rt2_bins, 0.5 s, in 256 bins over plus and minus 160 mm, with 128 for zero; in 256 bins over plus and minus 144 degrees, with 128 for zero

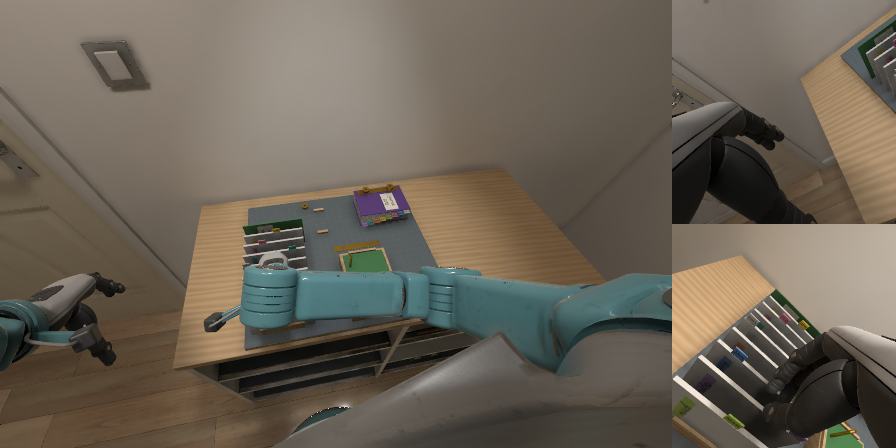R 390 -21 152, 0 -1 -100, 98 -22 0, 8, tips 15 35 124, 24 59 125, 6 59 125. L 400 237 235, 0 0 -100, -100 0 0, 96, tips 15 12 123, 21 -106 124, 4 -106 125. Base. Head -23 50. Camera 118 -30 663, 59 -25 -77, -39 -92 0

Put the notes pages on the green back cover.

0 128 127 116 128 128 128 233 128 128 128 128 128 128 128 128 128 128 128 128 128 128 128 0 128 128 128 128 128 128 128 128 128 128 128 128 128 128
